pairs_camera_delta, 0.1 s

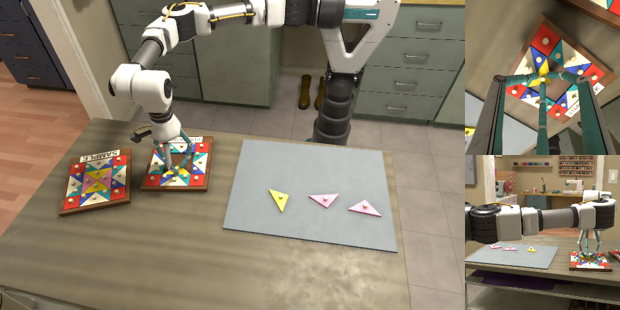R -168 38 971, 6 67 74, -2 -74 68, 18, tips 0 -15 199, 15 8 199, -13 8 199. Base. Camera 758, -7 -67 -73

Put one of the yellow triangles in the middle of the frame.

position x=+0 y=-9 z=-11 grip=+21 thumb thumb_x=+0 thumb_y=-10 thumb_z=+0 index index_x=+10 index_y=+5 index_z=+0 middle middle_x=-10 middle_y=+5 middle_z=+0 | base forward=+0 left=+0 turn_left=+0.0
